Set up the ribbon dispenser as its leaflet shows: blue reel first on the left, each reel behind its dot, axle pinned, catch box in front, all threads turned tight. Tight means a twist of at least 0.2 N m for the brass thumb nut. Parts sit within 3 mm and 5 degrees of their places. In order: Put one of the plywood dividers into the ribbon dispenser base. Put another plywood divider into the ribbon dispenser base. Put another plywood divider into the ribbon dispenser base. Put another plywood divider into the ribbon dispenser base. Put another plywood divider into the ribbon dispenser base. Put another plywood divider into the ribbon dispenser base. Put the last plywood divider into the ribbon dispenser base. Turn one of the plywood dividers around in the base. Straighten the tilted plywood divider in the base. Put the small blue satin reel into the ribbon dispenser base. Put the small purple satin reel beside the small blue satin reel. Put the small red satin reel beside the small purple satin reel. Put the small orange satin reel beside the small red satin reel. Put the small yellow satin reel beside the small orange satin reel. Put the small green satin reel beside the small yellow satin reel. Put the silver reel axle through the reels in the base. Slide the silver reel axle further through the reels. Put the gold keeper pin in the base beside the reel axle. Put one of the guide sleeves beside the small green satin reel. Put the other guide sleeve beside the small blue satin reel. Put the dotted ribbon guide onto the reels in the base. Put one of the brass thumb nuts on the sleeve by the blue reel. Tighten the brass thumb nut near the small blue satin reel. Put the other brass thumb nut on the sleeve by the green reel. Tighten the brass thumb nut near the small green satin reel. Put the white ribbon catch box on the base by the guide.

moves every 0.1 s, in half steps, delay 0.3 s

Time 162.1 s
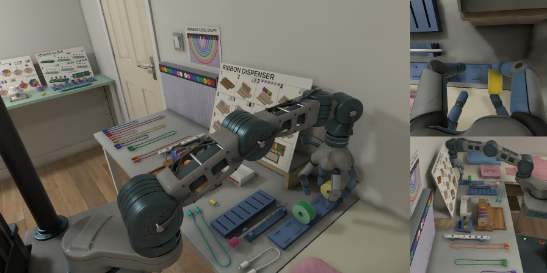C527 R578641407491599494598508484082t500451657i552500657m500551657r451500657e517576384

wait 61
R500474500
R498452499
R488444502498496499500
R480452502497492501500
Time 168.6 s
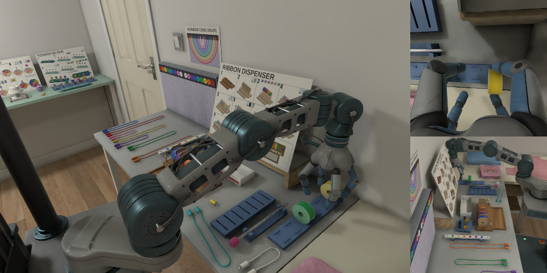C527 R578641407491599494598508484082t500451657i552500657m500551657r451500657e517574385

R473456502497490501500
R470460500497488501500e463448547
R450470501496480500500e439432553
R420486510493470501500e416422536
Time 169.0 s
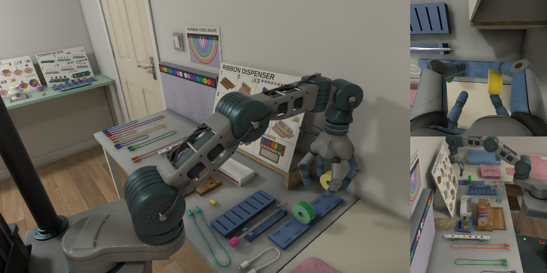C527 R575630408491599493599508488082t500451657i552500657m500551657r451500657e513562389

R404494508493464501500e410426515
R394494506493458501500
R376492511491450501500
R361488522490442502500
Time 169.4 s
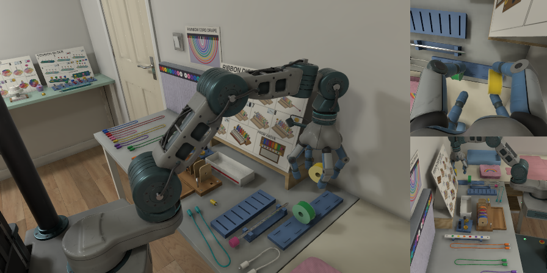C527 R563625408493599489600508505082t500451657i552500657m500551657r451500657e498547396

R360488531490440502500
R367490544490440504500
R371488559490440504500
R379488573490438504500
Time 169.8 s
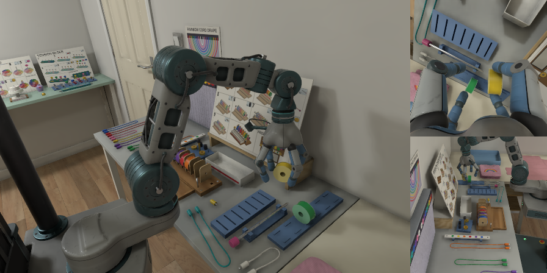C527 R537623411498598482591509541082t500451657i552500657m500551657r451500657e474535395

R385488584490440502500
R392488594490442502500
R398490600490442502500
R408490596490446502500
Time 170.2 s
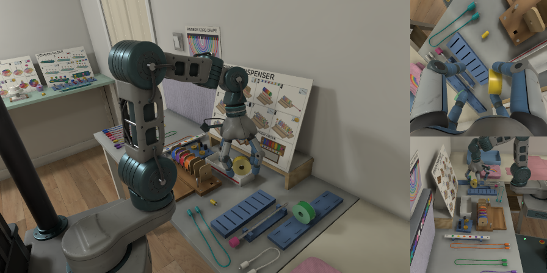C527 R512621424506597477564514575082t500451657i552500657m500551657r451500657e457533395

R420492584492452503500
R442502562495466502500
R465516537497480501500
R484516517499490502500
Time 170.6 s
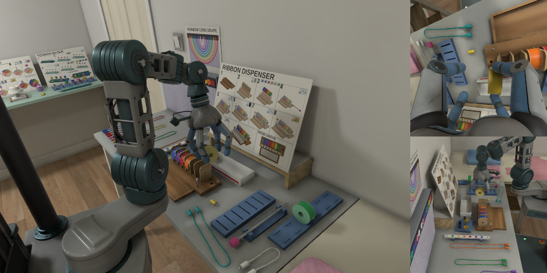C527 R491618444516596475530520593082t500451657i552500657m500551657r451500657e450533403

hold
hold
hold
hold
